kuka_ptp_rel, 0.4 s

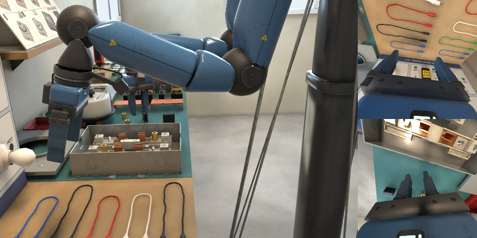R joints -6 0 100 0 -101 70, 435 -177 104, -1 1 -100, 89 45 0, 32. L joints 11 10 106 0 -101 -11, 526 305 203, 24 5 -97, -1 100 5, 94. Torso joints 845. Base. Camera 303 926 475, 0 -94 -35, -100 1 -3

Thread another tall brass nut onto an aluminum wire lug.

R: PTP_REL {A1 11.33, A2 5.99, A3 -11.24, A4 -0.33, A5 5.10, A6 -40.82}
L: PTP_REL {A1 0.01, A2 0.03, A3 -0.06, A4 0.00, A5 0.02, A6 0.00}
